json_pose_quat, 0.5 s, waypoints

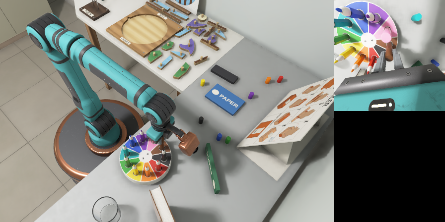R 501 -112 126, 0 0 -100, 26 97 0, 20. Base. Camera 704 -513 1027, -22 50 -84, 92 39 -1
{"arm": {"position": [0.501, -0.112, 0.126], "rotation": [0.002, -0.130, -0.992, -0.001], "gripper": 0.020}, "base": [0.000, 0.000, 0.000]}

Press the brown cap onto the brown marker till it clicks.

{"arm": {"rotation": [0.003, -0.130, -0.992, -0.001], "gripper": 0.034}}
